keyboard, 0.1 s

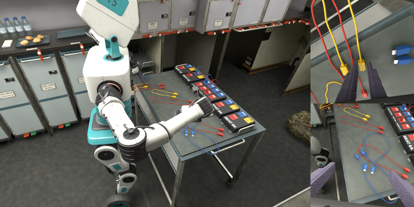R 182 660 691, -2 78 63, 100 0 3, 128. L -80 889 1337, 44 90 0, -1 0 100, 21. Base. Camera 1728, 1 64 77, 100 -1 0

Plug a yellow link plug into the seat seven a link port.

L> f1
